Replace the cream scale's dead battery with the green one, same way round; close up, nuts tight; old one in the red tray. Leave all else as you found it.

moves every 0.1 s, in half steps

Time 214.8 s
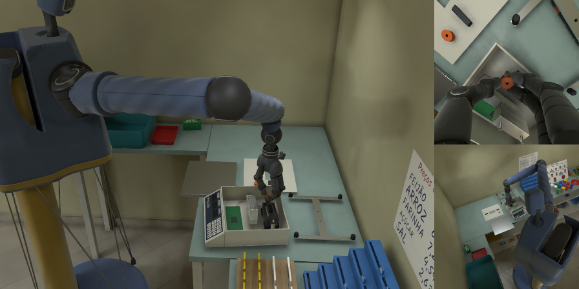C530 R550744575500600501560500420017t500478677i515517677m485518677e506605490

R499496502500582500500
R497496501500598500500t500499499
R499496502500600500500e500518496
R497496501500600500500i500501500m500501500
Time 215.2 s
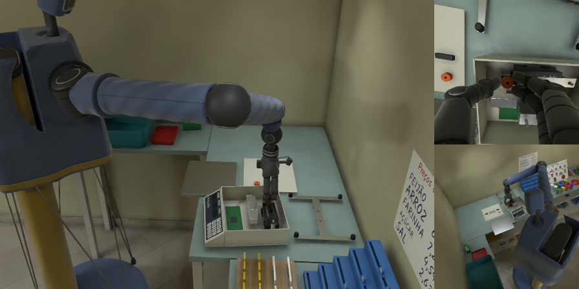C530 R550744575500600500494500400021t500477676i515520677m485520677e506609488

R499496502500600500500t500499500i500502500m500502500
R500496500500602500500t500499501i500502501e500514496
R498498499500602500500
R497496501500602500500i500501501m500501501
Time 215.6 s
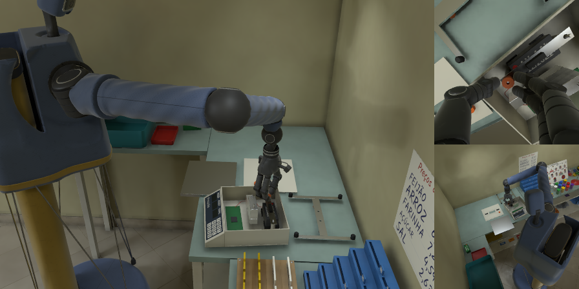C530 R550744575500600500428500430024t500476676i515522678m485522677e506612487

R498498499500602500500e499518493
R498498499500600500500
R498498499500600500500e500516496
R498496499502600501500
